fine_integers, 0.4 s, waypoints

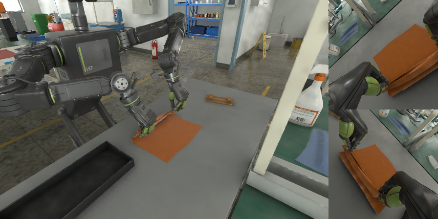R 489 -68 849, -26 -1 -97, 88 41 -24, 0, tips 14 39 124, 22 50 125, 2 47 125, -12 47 122, -28 48 109. L 482 129 848, -27 -1 -96, -96 -4 27, 0, tips 15 -44 124, 22 -50 126, 4 -52 127, -13 -47 121, -28 -49 109. Base. Camera 912 -425 1286, -56 63 -53, 76 66 -1
48919,-6772,84924,-15832,-24493,2190,0,1439,3943,12436,2198,4970,12549,227,4679,12542,-1223,4703,12183,-2783,4845,10929,48231,12920,84786,21101,-20341,-2813,0,1452,-4390,12395,2192,-5007,12561,385,-5236,12661,-1259,-4691,12141,-2756,-4888,10886,0,0,0

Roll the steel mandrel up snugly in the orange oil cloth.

52058,-6779,83070,-15296,-23652,3098,0,1939,7475,10556,1829,2870,11536,562,3710,11998,-1225,4716,12191,-2774,4842,10930,51283,13120,82933,20462,-19698,-3958,0,1953,-7592,10604,1855,-2958,11544,488,-4020,12027,-1254,-4661,12114,-2761,-4882,10886,2,3,-1
